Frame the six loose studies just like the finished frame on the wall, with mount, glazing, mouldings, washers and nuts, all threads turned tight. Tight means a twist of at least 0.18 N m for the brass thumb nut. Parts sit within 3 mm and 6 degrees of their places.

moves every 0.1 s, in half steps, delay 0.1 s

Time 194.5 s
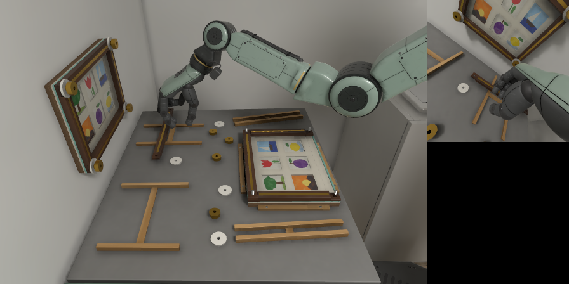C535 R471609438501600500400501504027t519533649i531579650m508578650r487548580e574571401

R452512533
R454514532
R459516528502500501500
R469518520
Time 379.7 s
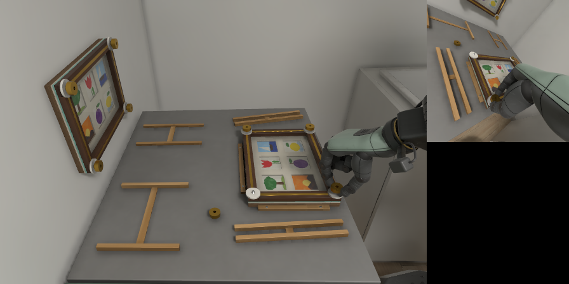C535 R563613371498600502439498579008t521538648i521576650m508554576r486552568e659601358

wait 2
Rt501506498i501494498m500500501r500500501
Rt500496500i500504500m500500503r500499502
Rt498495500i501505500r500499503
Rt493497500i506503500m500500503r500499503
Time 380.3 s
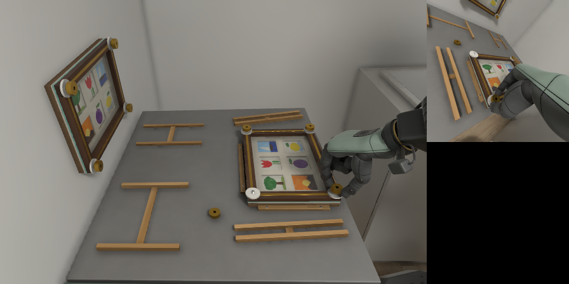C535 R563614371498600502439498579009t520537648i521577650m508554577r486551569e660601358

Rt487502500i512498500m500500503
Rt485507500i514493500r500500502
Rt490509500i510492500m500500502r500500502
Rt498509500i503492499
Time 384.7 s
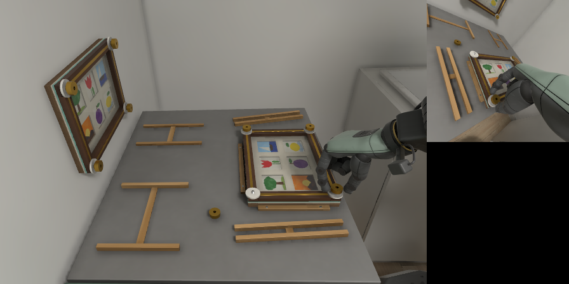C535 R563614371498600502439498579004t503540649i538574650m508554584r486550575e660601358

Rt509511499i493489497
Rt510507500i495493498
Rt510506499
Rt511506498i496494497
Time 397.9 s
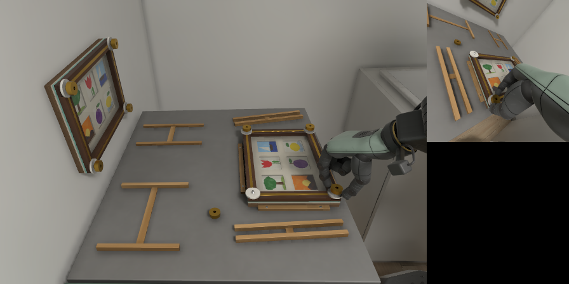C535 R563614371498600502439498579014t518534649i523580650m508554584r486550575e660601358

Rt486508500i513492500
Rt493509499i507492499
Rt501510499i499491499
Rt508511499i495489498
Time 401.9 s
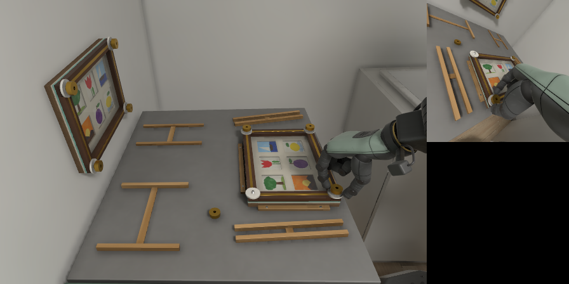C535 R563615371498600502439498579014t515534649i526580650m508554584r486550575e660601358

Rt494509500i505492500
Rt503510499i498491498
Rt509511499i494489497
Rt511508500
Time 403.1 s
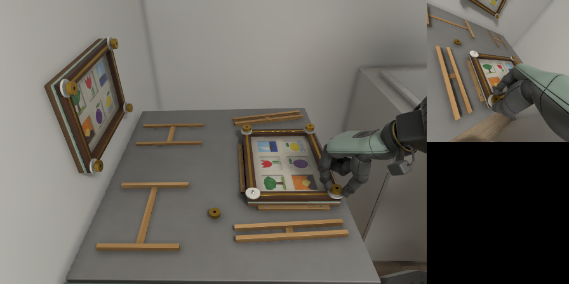C535 R563615371498600502439498579007t515539649i525575650m508554584r486550575e660601358

Rt504500499i497501499
Rt502498500i499503500
Rt501496500i500505500
R500500500t499497500i502503500
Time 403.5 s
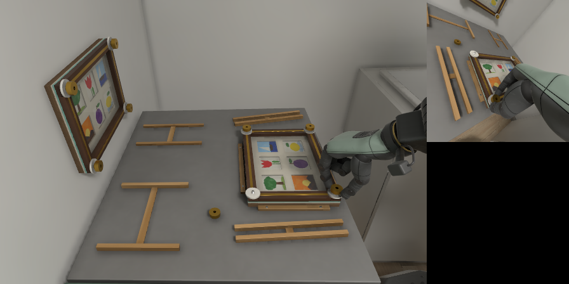C535 R563615371498600502439498579011t519536649i521578650m508554584r486550575e660601358

Rt492499500i507501500
Rt487504500i513496500
Rt485508500i514493500
Rt491509500i509492500
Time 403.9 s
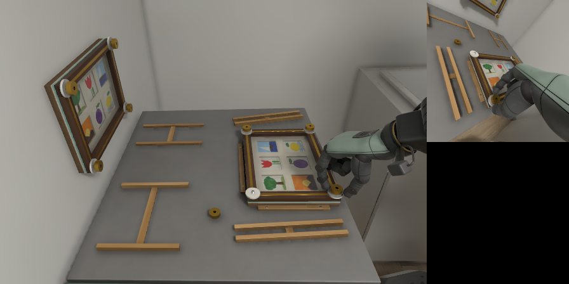C535 R563615371498600502439498579011t509536649i532578650m508554584r486550575e660601358

Rt500509499i501492499
Rt507511499i495489498
Rt509511498i493489497
Rt510507500i495493498
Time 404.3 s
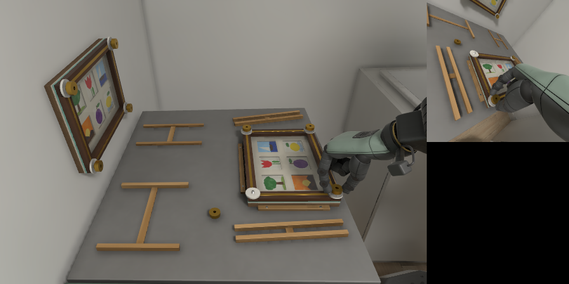C535 R563615371498600502439498579000t505545649i535569650m508554584r486550575e660601358

Rt510506499
Rt511506499i496494497
Rt512507498i495494497
Rt512507497i494493496
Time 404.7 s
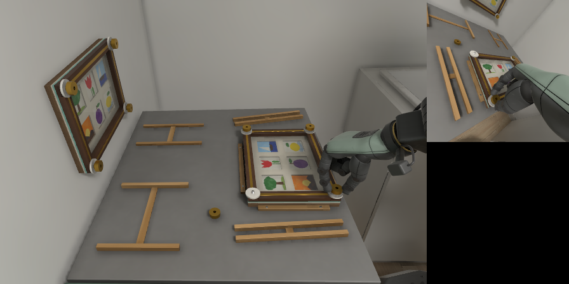C535 R563615371498600502439498579001t508542649i532571650m508554584r486550575e660601358

Rt512508497i493492497
Rt512509497i494491497
Rt511511497i495490497
Rt510512497
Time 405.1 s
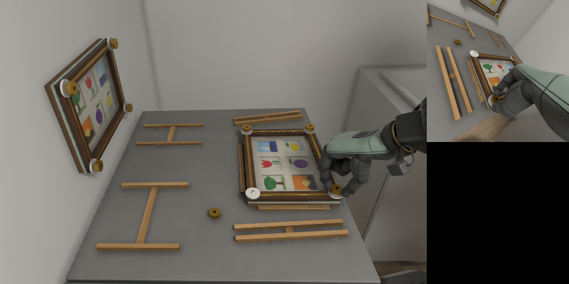C535 R563615371498600502439498579007t514538649i525575650m508554584r486550575e660601358

Rt504500499i498501499
Rt502497499i499504499
Rt501497499i501504499
Rt496499500i505502500
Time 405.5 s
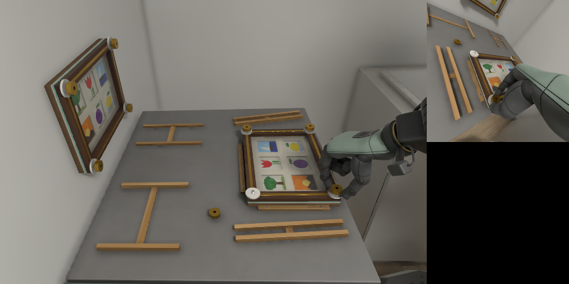C535 R563615371498600502439498579012t519535648i521579650m508554584r486550575e660601358

Rt489502500i511498500
Rt485506500i514494500
Rt487508500i511492500
Rt496509500i504492500
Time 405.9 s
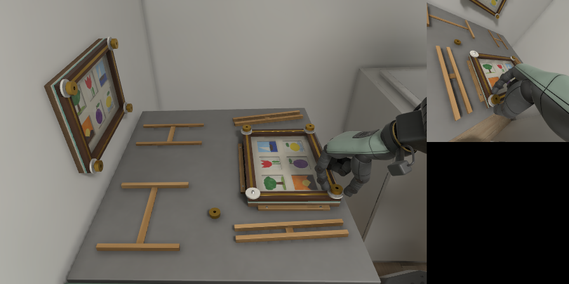C535 R563615371498600502439498579010t509536649i532577650m508554584r486550575e660601358

Rt504510500i497490499
Rt509511499i494489497
Rt511508500i495492498
Rt510507499
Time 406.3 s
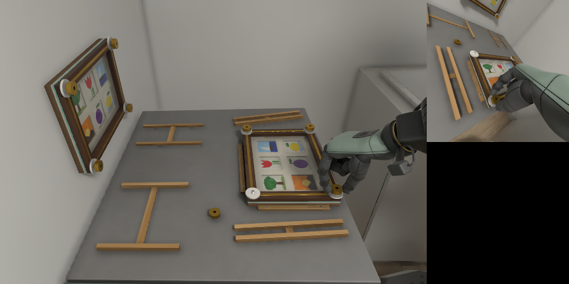C535 R563615371498600502439498579000t505544649i535569650m508554584r486550575e660601358

Rt511507499i495493497
Rt511507498i494493497
Rt512508497i494493496
Rt512509497i494492496
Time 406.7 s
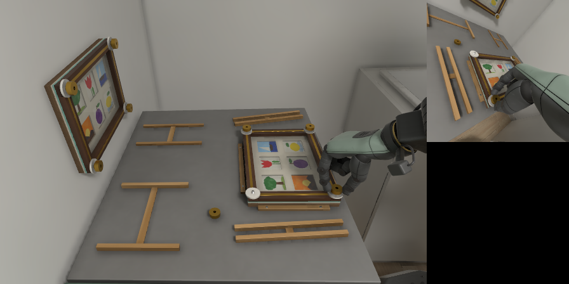C535 R563615371498600502439498579003t509541649i531572650m508554584r486550575e660601358

Rt511510497i494491497
Rt511511497i495490497
Ri497490497
Rt503500499i497500499
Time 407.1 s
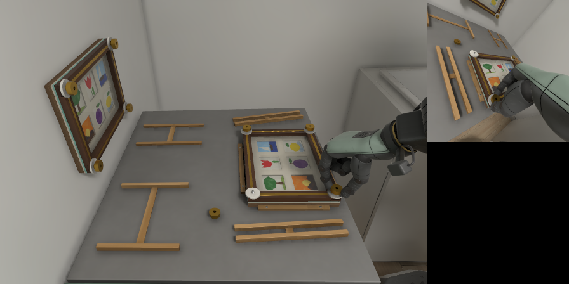C535 R563615371498600502439498579007t518538649i523575650m508554584r486550575e660601358

Rt502497499i499503499
Rt501496500i499505500
Rt498497500i503503500
Rt491500500i509500500
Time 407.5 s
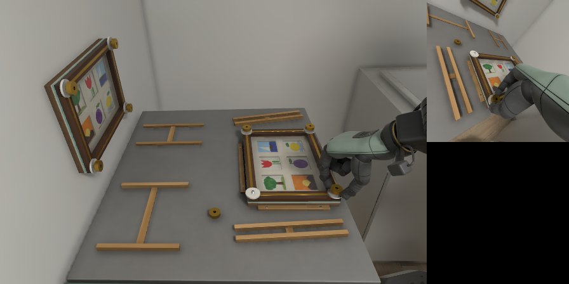C535 R563615371498600502439498579012t520535649i521579650m508554584r486550575e660601358

Rt486505500i514495500
Rt486508500i513493500
Rt492508500i507492500
Rt501509499i499491499
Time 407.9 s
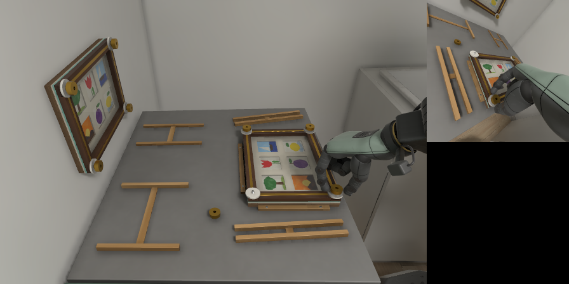C535 R563615371498600502439498579006t504539649i537574650m508554584r486550575e660601358

Rt508511499i495489498
Rt509511498i494490497
Rt510507500i496493498
Rt510506499i495494497
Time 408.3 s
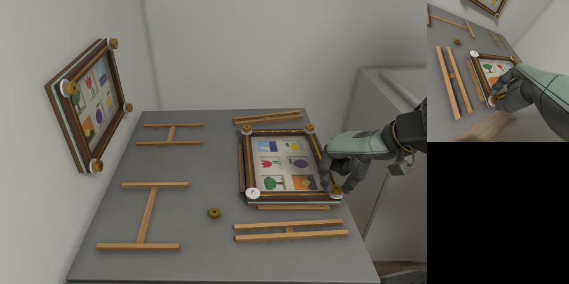C535 R563615371498600502439498579000t506545649i534569650m508554584r486550575e660601358

Rt511506499i495494497
Rt511507498i494494497
Rt512508497i494493497
Rt512509497i494492497
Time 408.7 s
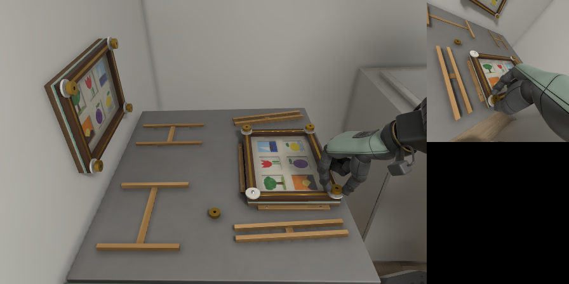C535 R563615371498600502439498579003t510541649i530573650m508554584r486550575e660601358

Rt512510497i495491497
R500500500i496490497
Rt509512496
Rt504499499i498502499
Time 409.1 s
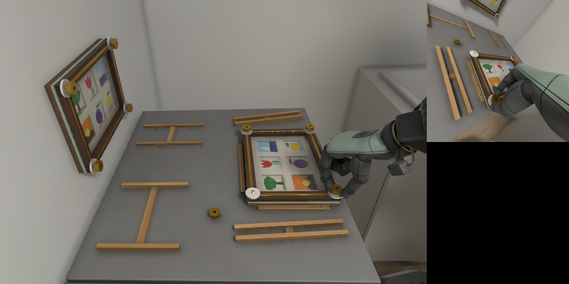C535 R563615371498600502439498579008t517538649i523575650m508554584r486550575e660601358

Rt502496499i499505499
Rt500496500i501504500
Rt493499500i506502500
Rt487503500i512497500
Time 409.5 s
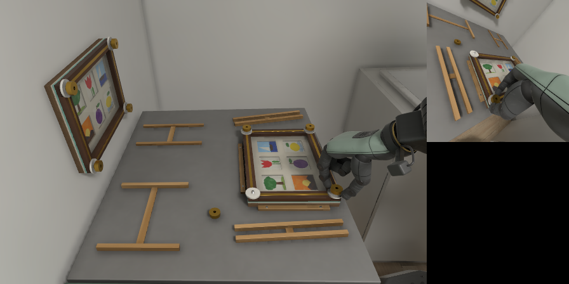C535 R563615371498600502439498579014t519534649i522580650m508554584r486550575e660601358

Rt485507500i514494500
Rt490508500i510492500
Rt498509499i502492499
Rt505511499i496490498
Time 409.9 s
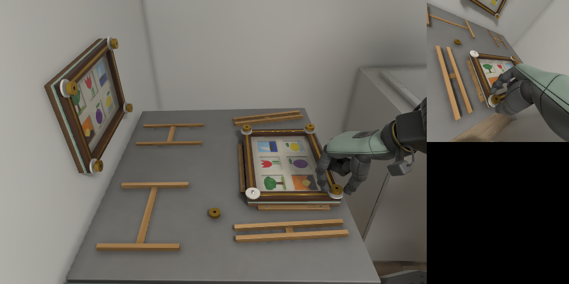C535 R563615371498600502439498579003t503541649i538573650m508554584r486550575e660601358

Rt509511499i494489497
Rt510507500i495493498
hold
Rt510507499i495493498
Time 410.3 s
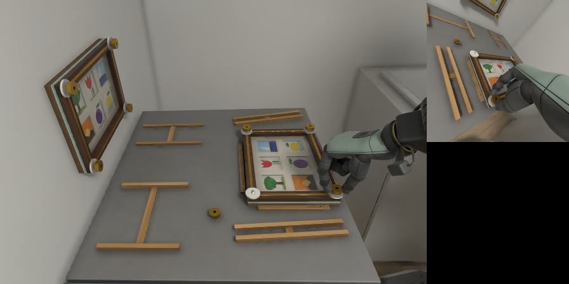C535 R563615371498600502439498579000t506544649i534570650m508554584r486550575e660601358

Rt512507498i495494497
Rt513507498i494493497
Rt513508497i494492496
Rt513510497i494491497
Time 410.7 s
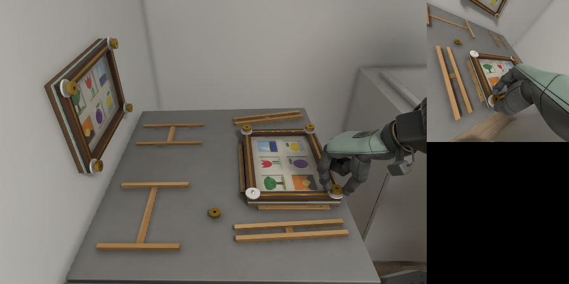C535 R563615371498600502439498579005t510540649i529573650m508554584r486550575e660601358

Rt512511497i495490497
hold
Rt504500499i497501499
Rt502497499i499503499
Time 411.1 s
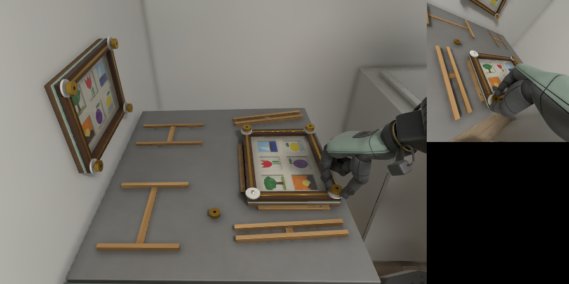C535 R563615371498600502439498579009t520537649i521576650m508554584r486550575e660601358

Rt500496499i500504499
Rt496498500i504502500
R500500500t490501500i510499500
Rt485506500i514495500
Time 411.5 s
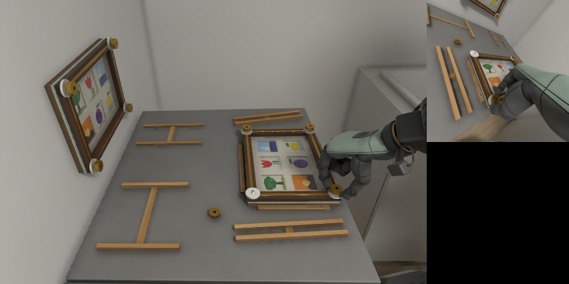C535 R563615371498600502439498579014t519534649i522580650m508554584r486550575e660601358

Rt487508500i513493500
Rt494509500i505492500
Rt503510500i498491499
Rt509512499i494489498
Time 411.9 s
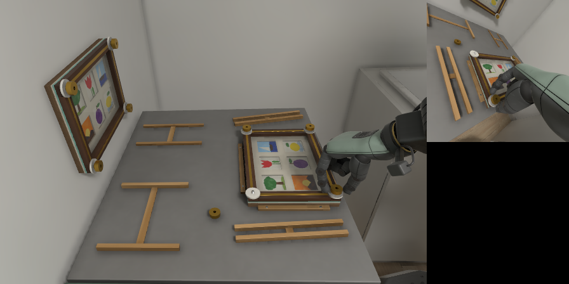C535 R563615371498600502439498579003t503541649i538573650m508554584r486550575e660601358

Rt511508499i495492498
hold
Rt510507499i496493497
Rt510507498i495494497
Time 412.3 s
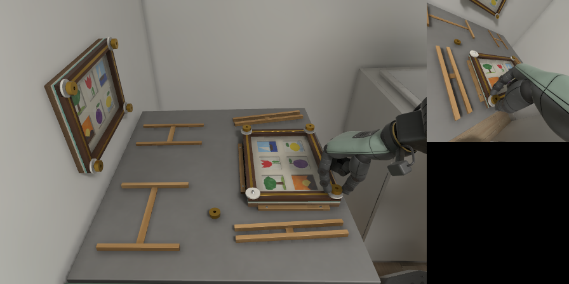C535 R563615371498600502439498579000t507543649i534570650m508554584r486550575e660601358

Rt511508498i494494497
Rt512508497i494493497
Rt512509497i494492497
Rt511510496i494491496
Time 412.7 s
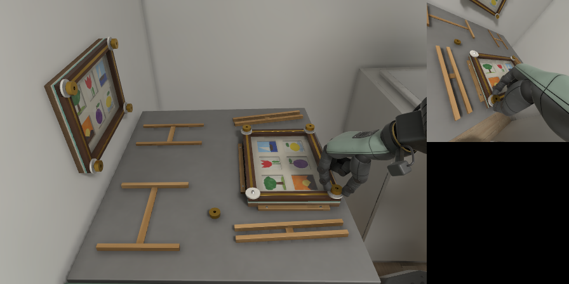C535 R563615371498600502439498579005t512539649i528574650m508554584r486550575e660601358

Rt510511497
Rt505500500i497501500
Rt503498500i499503500
Rt502496499i500505500
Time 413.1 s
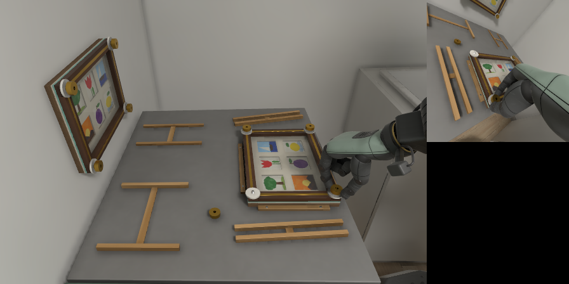C535 R563615371498600502439498579009t519537649i521576650m508554584r486550575e660601358

Rt499497500i502503500
Rt492499500i507501500
Rt486504500i513496500
Rt485508500i514493500
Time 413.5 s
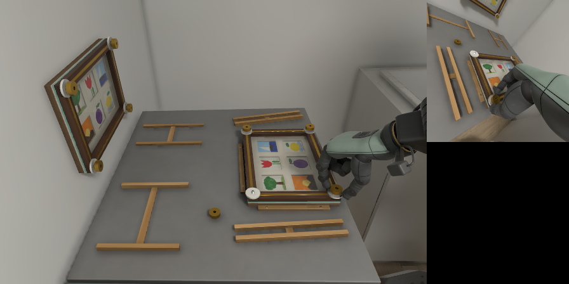C535 R563615371498600502439498579014t517534649i524580650m508554584r486550575e660601358

Rt491509500i509492500
Rt500509499i501492499
Rt507511499i495490498
Rt509511499i493489497
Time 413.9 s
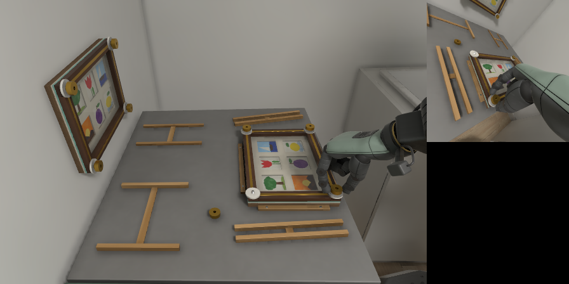C535 R563615371498600502439498579000t505544649i537569650m508554584r486550575e660601358

R500500500t509507500i495493498
Rt510506499
Rt511506498i496494497
Rt512507498i495494497
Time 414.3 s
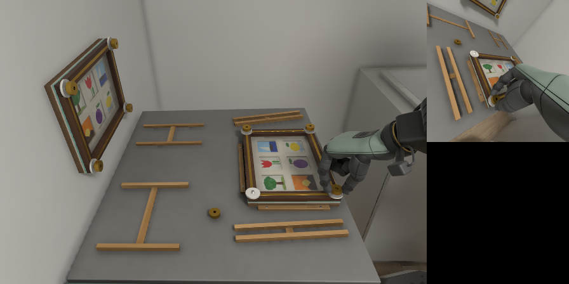C535 R563615371498600502439498579000t507543649i533570650m508554584r486550575e660601358

Rt512507498i494493497
Rt512508497i493492496
Rt512510497i494491497
Rt511511497i495490497
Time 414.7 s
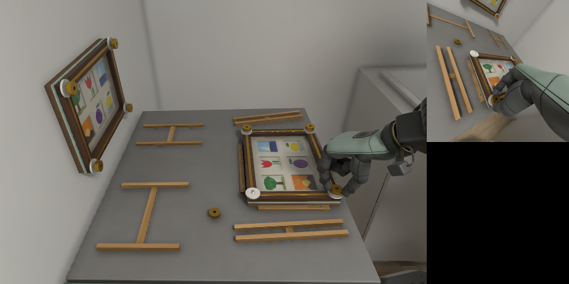C535 R563615371498600502439498579006t512539649i528574650m508554584r486550575e660601358

Rt509512497
Rt504499499i498501499
Rt502496499i499504499
Ri500504499
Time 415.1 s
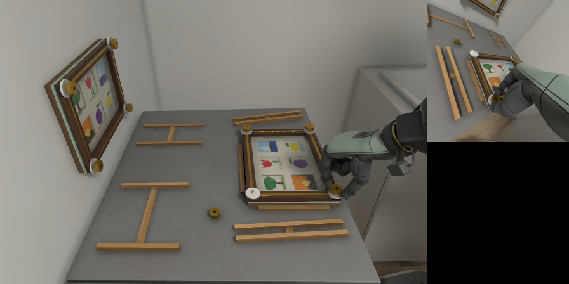C535 R563615371498600502439498579011t519536649i521577650m508554584r486550575e660601358

Rt495499500i505502500
Rt489502500i511498500
Rt485506500i514494500
Rt487508500i511492500
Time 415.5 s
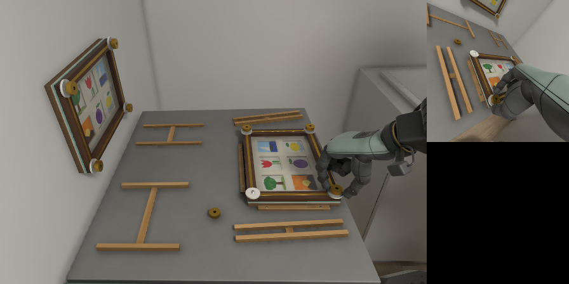C535 R563615371498600502439498579013t514534649i527580650m508554584r486550575e660601358

Rt496509500i504492500
Rt504511499i497490498
Rt509512499i494489497
Rt511507500i495492498
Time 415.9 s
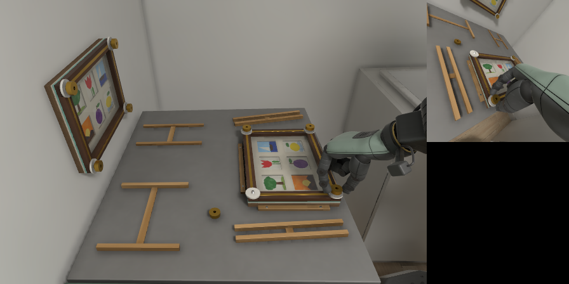C535 R563615371498600502439498579000t504544649i536570650m508554584r486550575e660601358

Rt510507499
Rt510507498i495493497
Rt511507498i494493497
Rt513507498i494493497
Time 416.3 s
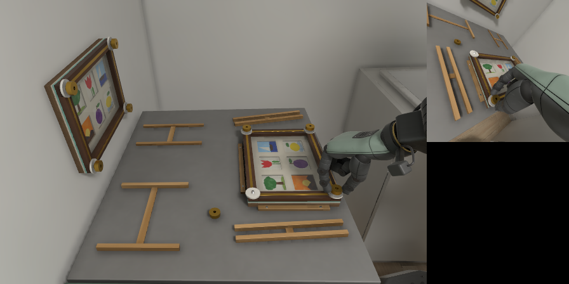C535 R563615371498600502439498579001t507543649i533571650m508554584r486550575e660601358

Rt513508498i494492497
Rt513510497i494491496
Rt512511496i495490496
Ri497489496
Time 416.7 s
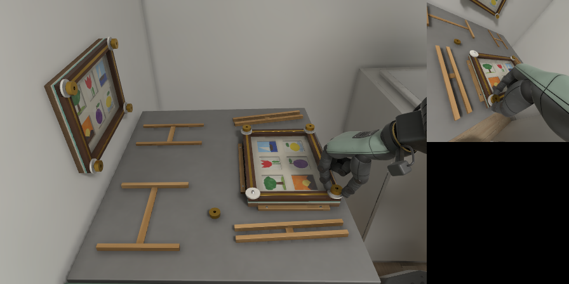C535 R563615371498600502439498579007t515538649i526575650m508554584r486550575e660601358

Rt503500500i497500500
Rt501497500i499503500
Rt501496500i500504500
Rt498497500i503503500
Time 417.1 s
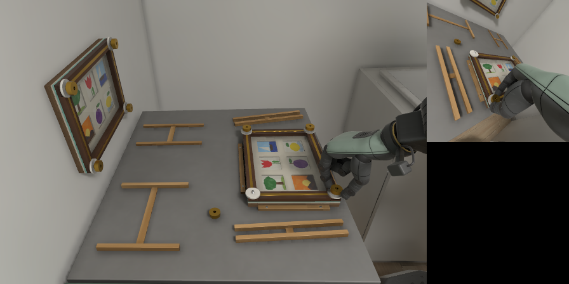C535 R563615371498600502439498579011t520536649i521578650m508554584r486550575e660601358

Rt491500500i509500500
Rt485505500i513496500
Rt486508500i513493500
Rt493509499i507492499
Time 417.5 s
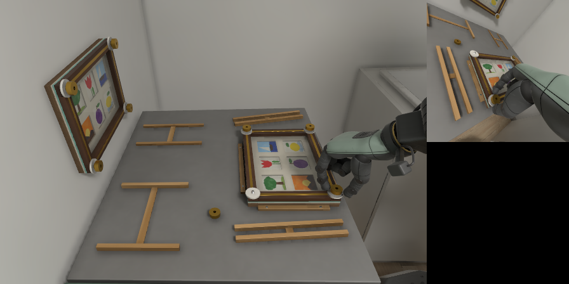C535 R563615371498600502439498579010t508536649i533577650m508554584r486550575e660601358

Rt502510499i500491498
Rt508511499i495489498
Rt509511499i494490498
Rt509507499i495493498
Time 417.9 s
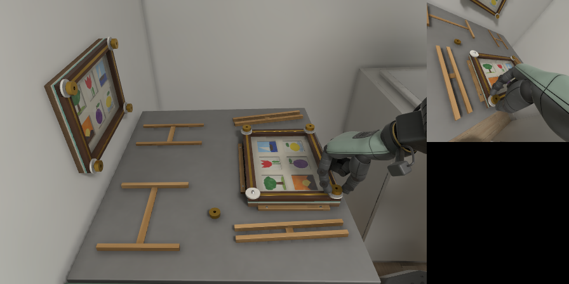C535 R563615371498600502439498579000t505545649i535568650m508554584r486550575e660601358

Rt510506499i495494497
Rt511506499i495494497
Rt512507498i495494497
Rt512508497i495493497
